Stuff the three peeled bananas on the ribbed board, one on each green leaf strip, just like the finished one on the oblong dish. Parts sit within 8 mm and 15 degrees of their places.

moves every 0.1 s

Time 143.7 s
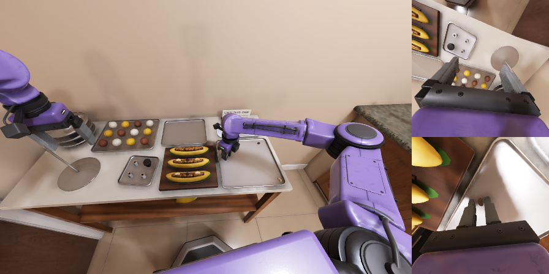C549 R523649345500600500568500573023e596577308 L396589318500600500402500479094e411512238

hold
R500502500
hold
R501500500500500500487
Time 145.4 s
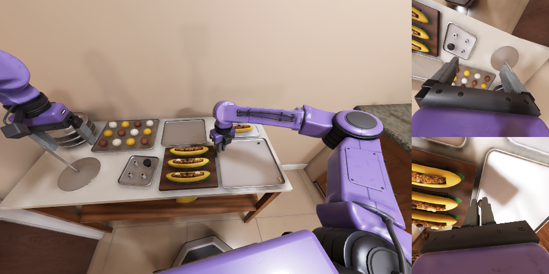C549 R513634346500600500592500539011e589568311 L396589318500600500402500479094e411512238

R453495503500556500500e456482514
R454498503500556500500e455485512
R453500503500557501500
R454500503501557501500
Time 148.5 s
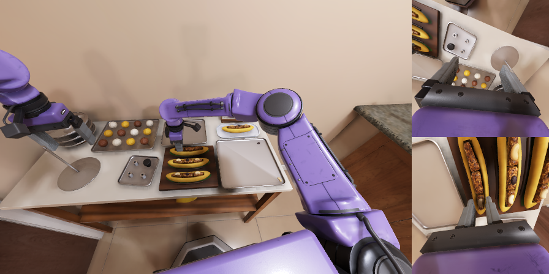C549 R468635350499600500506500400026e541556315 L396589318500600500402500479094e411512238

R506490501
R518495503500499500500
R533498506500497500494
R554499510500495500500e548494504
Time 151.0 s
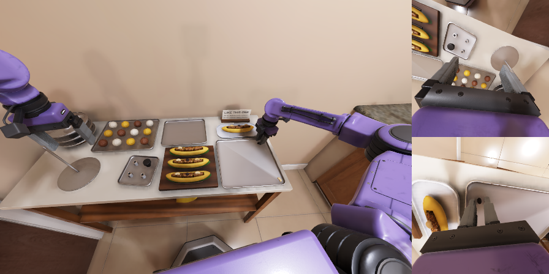C549 R570646367500600500538500408020e609568296 L396588318500600500402500479094e411512238

R499502502500503501500
R499505502
R499509501
R500511500
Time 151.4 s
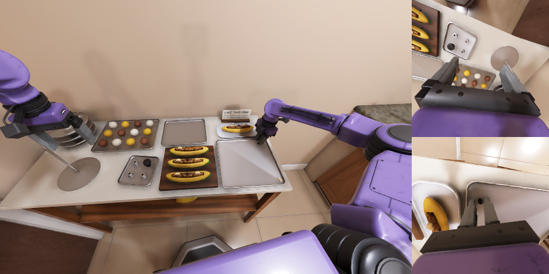C549 R570648368500600500536500407020e608568297 L396588318500600500402500479094e411512238

R500510500
R500507500
hold
hold
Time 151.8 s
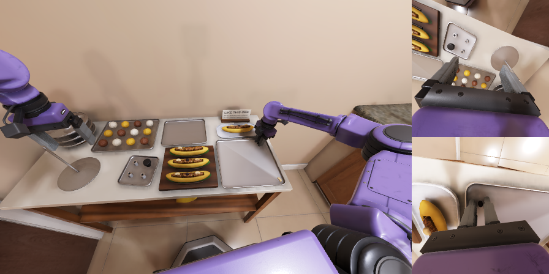C549 R570650368500600500536500407020e608569297 L396588318500600500402500479094e411512238

hold
R500500500500500500489
hold
hold
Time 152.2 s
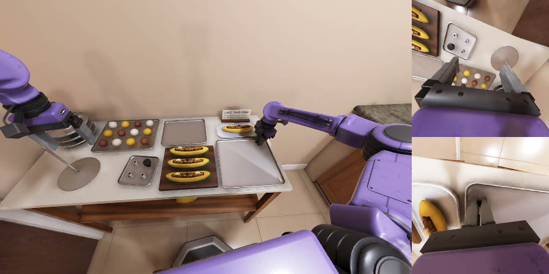C549 R570650368500600500536500407010e608569297 L396588318500600500402500479094e411512238

hold
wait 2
R499490500
R497480499
R487464497500501500500
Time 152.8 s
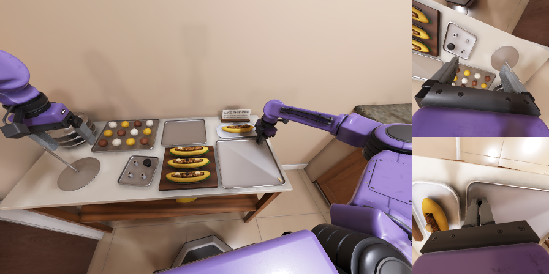C549 R569647367499600500536500407009e608568297 L396588318500600500402500479094e411512238

R474455494500503500500e498485498
R454457490500505500500e489482506
R436466487500506500500e479480514
R422480484500507499500e469479521
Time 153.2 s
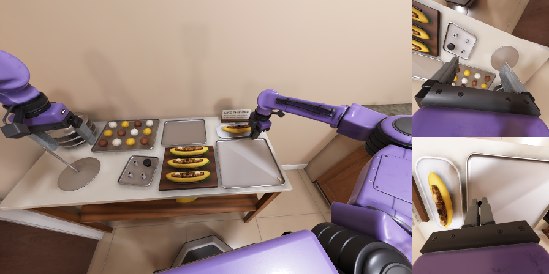C549 R555635365499600500531500405009e606563298 L396588318500600500402500479094e411512238

R415490483500508499500e460481526
R411497481500509500500
R410500481500509501500
R410501481500509501500
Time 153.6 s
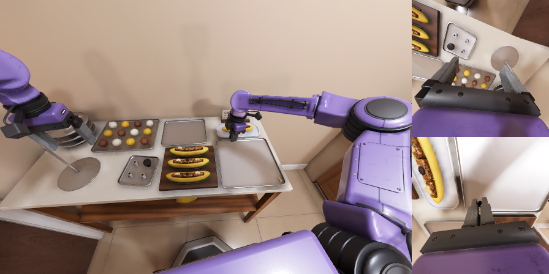C549 R528633359500600500522500402009e592557306 L396589318500600500402500479094e411512238

R410501481500509501500e437488523
R410500481500509500500e433492520
R411500481500509500500e431495516
R414500482500508501500e432497511
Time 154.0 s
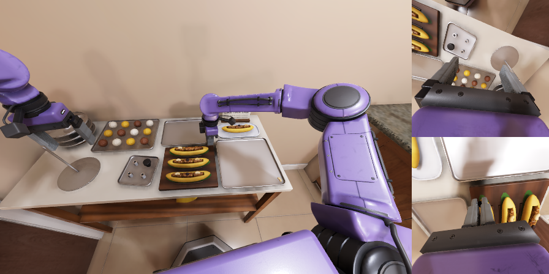C549 R500633354501600500512500401009e572553313 L396588318500600500402500479094e411512238

R420500483500507501500e434500507
R436500487500506501500e447503503
R454500491
R474500496
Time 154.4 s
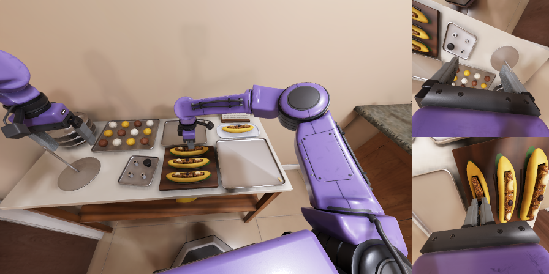C549 R480634350501600500506500400009e553553315 L396589318500600500402500479094e412512238

hold
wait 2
R500500500
hold
R500501500500501501500
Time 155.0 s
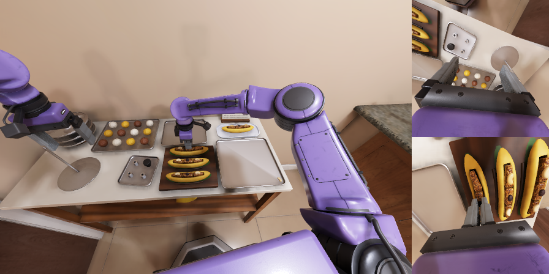C549 R478634350500600500506500400009e551554315 L396589318500600500402500479094e411512238

R500504499
R500506499
R500507499
R500506500
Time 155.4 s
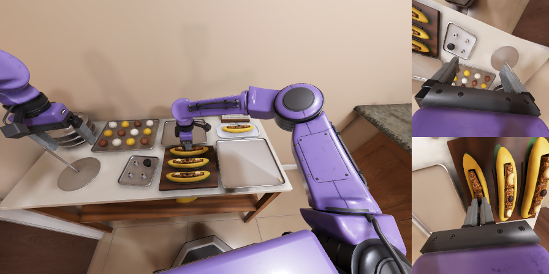C549 R478635349500600500505500400009e551554315 L396589318500600500402500479094e411512238

hold
R500502500500500500515
hold
hold
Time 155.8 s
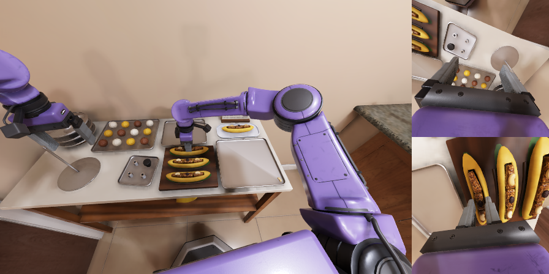C549 R478636349500600500505500400024e551555316 L396589318500600500402500479094e411512238

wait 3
R500493500
R501487500
R501485500
R503488498
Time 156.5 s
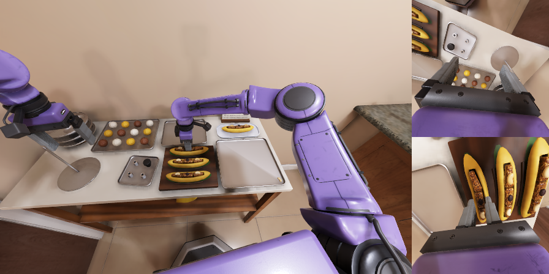C549 R478633350499600500505500400024e551553315 L396589318500600500402500479094e411512238

R512494495
R524497492500500500503
R543499487e542490496
R559499482e558490492
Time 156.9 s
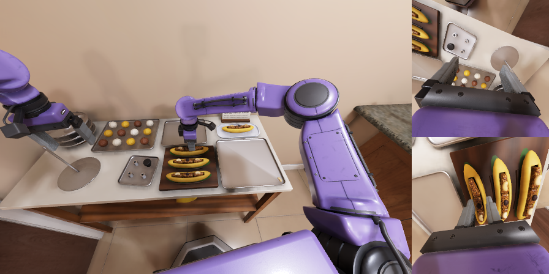C549 R484632347500600500505500400027e557550314 L396589318500600500402500479094e412512238

R571500477e569490486
R577500475e574493480
R579500473e576497474
R580500473e577502467
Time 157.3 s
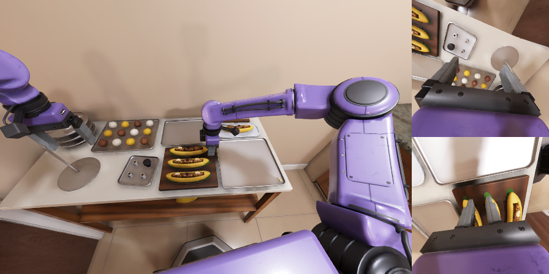C549 R507632340499600501504501400027e580548309 L396589318500600500402500479094e411512238

R581501473499499499500e577510461
R581501473e576518455
R581500473e575529448
R581500473e573541440
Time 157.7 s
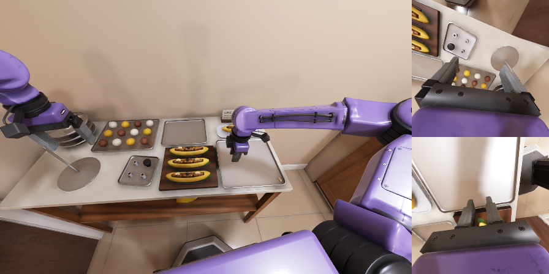C549 R532631332499600501505501400027e604552295 L396589318500600500402500479094e411512238

R581502473e568560433
R580506473
R578514473
R575524474
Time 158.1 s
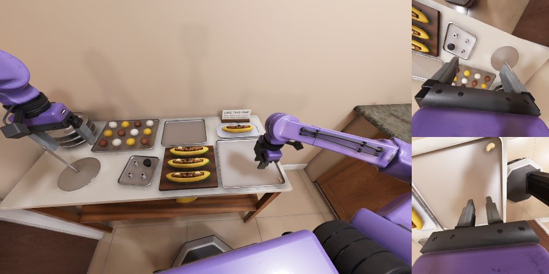C549 R557632324499600501505501400027e624575272 L396589318500600500402500479094e411512238

R566533477
R555538481
R538534486
R523526492
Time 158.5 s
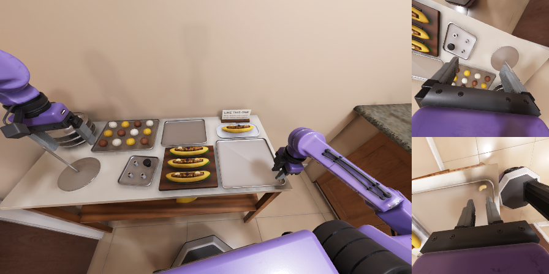C549 R575643317498600500506501400027e624603250 L396589318500600500402500479094e411512238

R511516496
R505508499
hold
hold
